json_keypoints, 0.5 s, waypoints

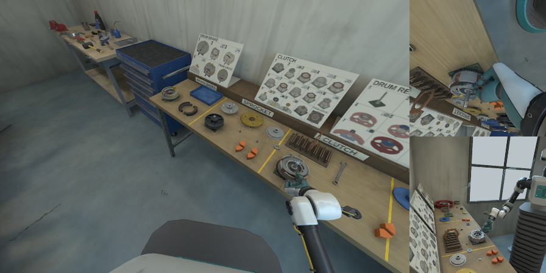R 431 -357 62, 98 -14 -16, -14 13 -98, 0, tips 15 40 124, 17 51 126, 7 45 63, -10 43 56, -22 42 51. Base. Camera 69 7 678, 65 10 -75, 15 -99 0
{"arm": {"points": [314.2, -340.1, 80.7, 432.9, -358.1, 71.5, 430.0, -355.6, 51.8], "thumb": [15.2, 40.3, 124.1], "index": [17.3, 51.2, 125.6], "middle": [6.6, 44.7, 62.8], "ring": [-10.2, 42.9, 56.2], "little": [-21.8, 41.8, 50.6]}, "base": [0.0, 0.0, 0.000]}

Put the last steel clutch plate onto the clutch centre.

{"arm": {"points": [308.6, -340.0, 85.2, 427.7, -358.4, 78.9, 424.1, -355.1, 53.6], "thumb": [15.8, 31.2, 123.7], "index": [15.8, 65.4, 125.9], "middle": [6.6, 43.7, 65.8], "ring": [-10.2, 41.9, 58.2], "little": [-21.8, 40.8, 51.6]}, "base": [0.1, 0.1, 0.000]}
